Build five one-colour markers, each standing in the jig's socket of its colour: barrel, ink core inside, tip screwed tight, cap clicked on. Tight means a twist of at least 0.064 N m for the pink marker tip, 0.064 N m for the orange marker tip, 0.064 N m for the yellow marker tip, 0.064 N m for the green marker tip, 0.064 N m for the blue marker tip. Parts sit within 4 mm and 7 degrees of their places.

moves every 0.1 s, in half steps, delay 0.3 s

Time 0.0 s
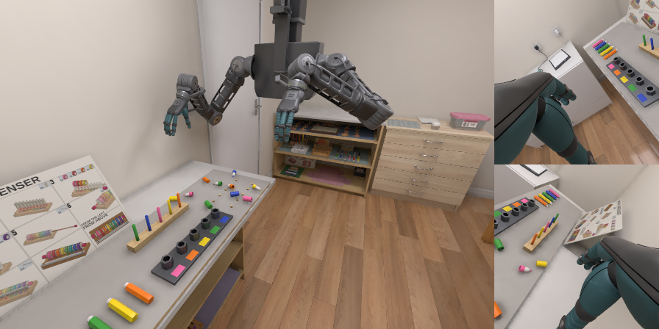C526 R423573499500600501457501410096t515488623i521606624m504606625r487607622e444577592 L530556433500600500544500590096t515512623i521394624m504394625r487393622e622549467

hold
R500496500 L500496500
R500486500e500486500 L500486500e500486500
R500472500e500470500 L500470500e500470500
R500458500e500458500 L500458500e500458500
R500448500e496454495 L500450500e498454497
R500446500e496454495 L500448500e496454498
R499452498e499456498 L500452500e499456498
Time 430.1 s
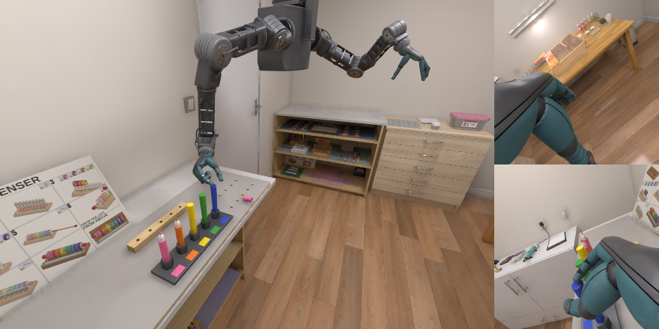C526 R469599427562551441434494425017t515525624i517569626m506543573r490541565e471494462 L688522531499600500419500558096t515512623i521394624m504394625r487393622e669514628

R503520512508500498500i495495499
hold
Ri494493499
R505520511
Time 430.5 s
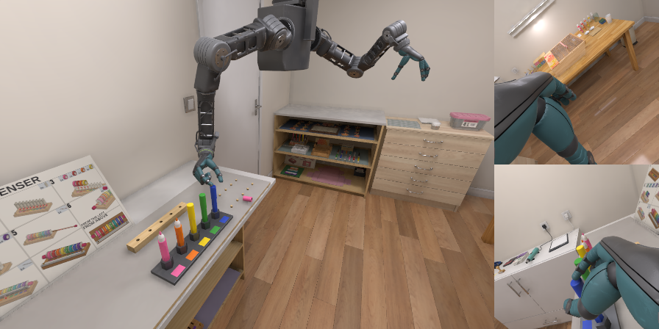C526 R469600428563549440434492425018t515525624i519572626m506544574r490541566e470496464 L688522531499600500419500558096t515512623i521394624m504394625r487393622e669514628

Ri494493498
Ri494494498
Ri494494498
Ri495495499
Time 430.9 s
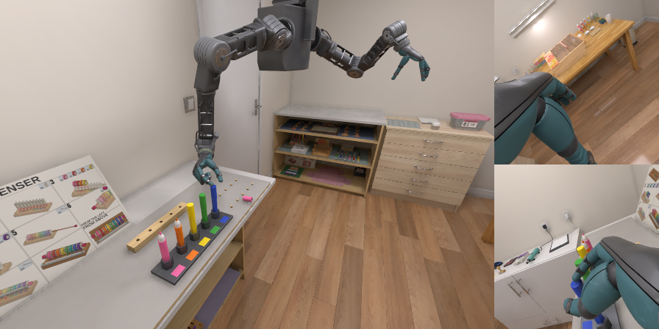C526 R469600427563549440434492425016t515525624i518569626m506544574r490541566e470496464 L688522531499600500419500558096t515512623i521394624m504394625r487393622e669514628

Ri495495499
Ri495496499
hold
Ri495498500
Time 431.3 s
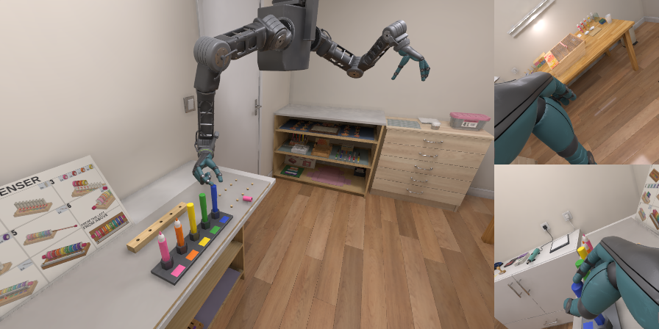C526 R469599427563549440434491425015t515525624i516567625m506544574r490541566e471496464 L688522531499600500419500558096t515512623i521394624m504394625r487393622e669514628

hold
R505522515t500497500i494502500
R504498513507500501500i494504500
R504470513504498505500i494504500
R511444519508492507500i495503499
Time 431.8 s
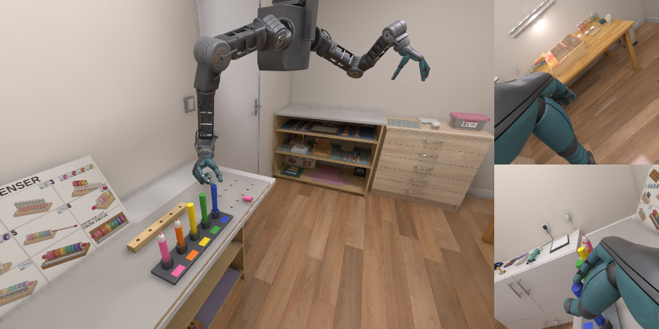C526 R469599427563549440434492425014t515525624i516565625m506544574r490541566e471496463 L687522531499600500419500558096t515512623i521394624m504394625r487393622e669514628

R517430525512484512500i499502500
R526440550521476521500i500501500
R536458567526470527500i501500500
R540488574527468529500
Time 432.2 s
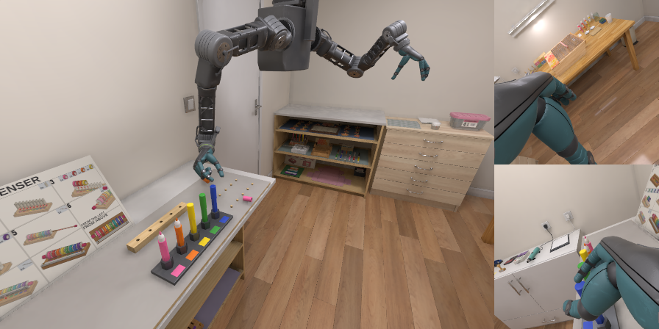C526 R470592431563554444437492423020t515523624i514571625m506544574r490541566e475485457 L688522531500600500419500558096t515512623i521394624m504394625r487393622e669514628

R542524573525468528500
R536568565518474524500
R530598550511480519500
R522610536509486514500
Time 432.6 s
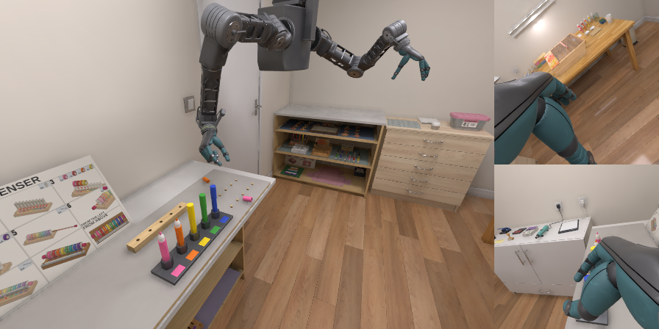C526 R477586445559574467455496411020t515522624i515571625m506544574r490541566e481476452 L688522531500600500419500558096t515512623i521394624m504394625r487393622e669514628

R515604526507490510500
R510588517503494507500
R507572514503496505500
R506552508
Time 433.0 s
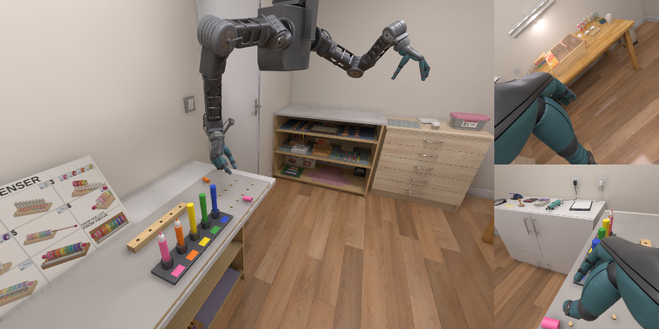C526 R483606455553583481468499405020t515522624i515571625m506544574r490541566e473488459 L688522532500600500419500558096t515512623i521394624m504394625r487393622e669514628

R502536504
R501520502
hold
hold
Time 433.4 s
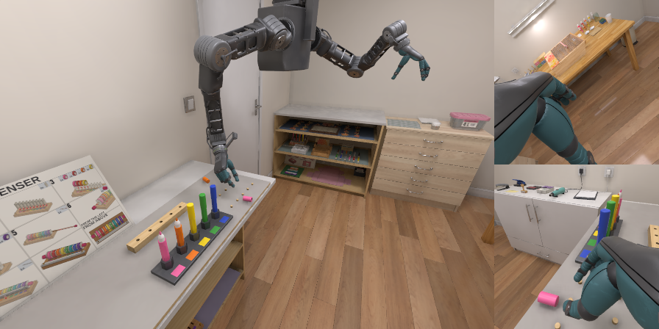C526 R484620458551585484470500405020t515522624i515571625m506544574r490541566e470497465 L688522532500600500419500558096t515512623i521394624m504394625r487393622e669514628

hold
R511506495
R523516487
R541526480
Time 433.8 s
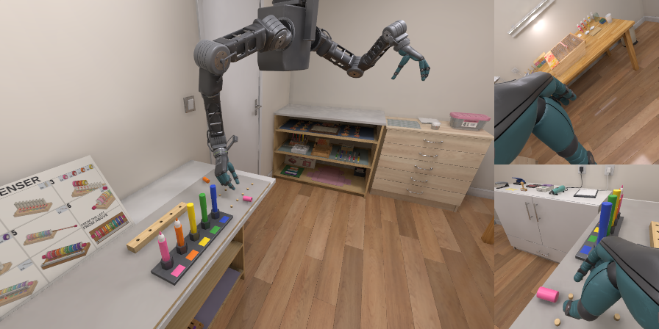C526 R484621458550585484470500405020t515522624i515571625m506544574r490541566e470498465 L688522532500600500419500558096t515512623i521394624m504394625r487393622e669514628

R549534477
R545540478
R532542484
R516536492
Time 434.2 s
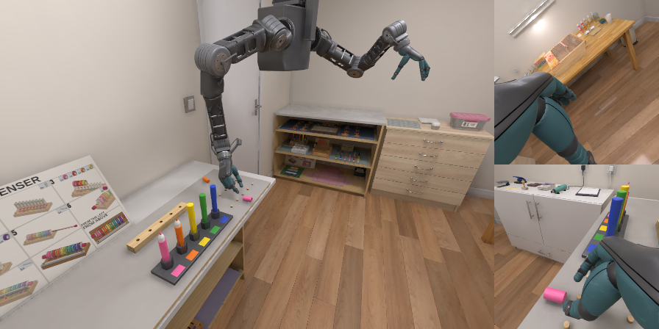C526 R491626454551585484470500405020t515522624i515571625m506544574r490541566e470501466 L688522532500600500419500558096t515512623i521394624m504394625r487393622e669514628

R507526497500498500500
R500514500
hold
hold
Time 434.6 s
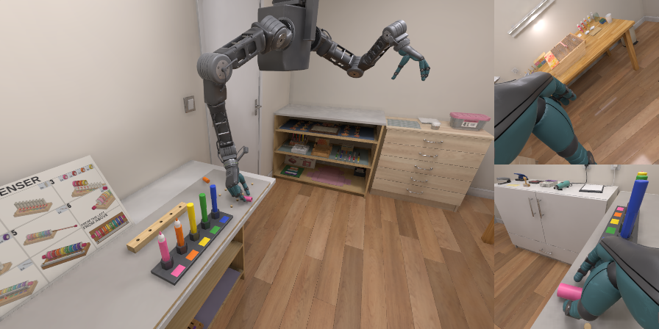C526 R496633452551585484471500404020t515522624i515571625m506544574r490541566e470508469 L688522532500600500419500558096t515512623i521394624m504394625r487393622e669514628

R500500500
Rt500504500i500495500
hold
Ri500495500
Rt500503500i500495500
Rt500503500i500495500
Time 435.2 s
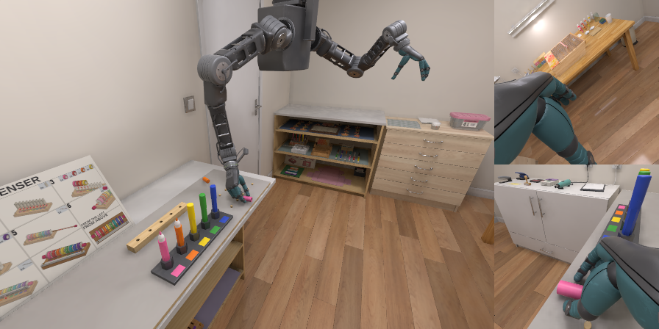C526 R495634452551585485471500404017t515524624i515569625m506544574r490541566e470508470 L688522531500600500419500558096t515512623i521394624m504394625r487393622e669514628

Ri500495500
Rt499503500i500495500
Rt500501501i500499500
Rt501510497i502489496m500500499r500500499
